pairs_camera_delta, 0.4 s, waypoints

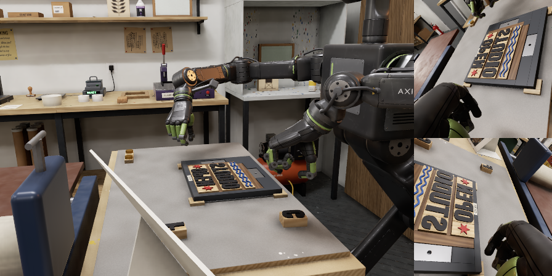R -57 21 1107, 14 96 23, -25 26 -93, 20, tips 16 22 106, 17 71 108, 6 44 74, -10 40 66, -21 39 58. L 176 84 757, 2 97 26, 82 13 -55, 21, tips 16 -22 107, 17 -71 108, 6 -44 74, -10 -40 66, -21 -39 59. Base. Camera 386, -2 -97 -26

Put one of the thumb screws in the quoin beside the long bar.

R: position x=-96 y=-5 z=+24 rotation rx=+2.2 ry=+29.2 rz=+11.5 thumb thumb_x=+0 thumb_y=+0 thumb_z=+0 index index_x=+0 index_y=+0 index_z=+0 middle middle_x=+0 middle_y=+0 middle_z=+0 ring ring_x=+0 ring_y=+0 ring_z=+0 little little_x=+0 little_y=+0 little_z=+1 | L: position x=+1 y=+1 z=+0 rotation rx=+0.1 ry=-0.4 rz=-0.1 thumb thumb_x=+0 thumb_y=+0 thumb_z=+0 middle middle_x=+0 middle_y=+0 middle_z=-1 ring ring_x=+0 ring_y=+0 ring_z=-1 little little_x=+0 little_y=+0 little_z=+0 | base forward=+0 left=+0 turn_left=+0.0
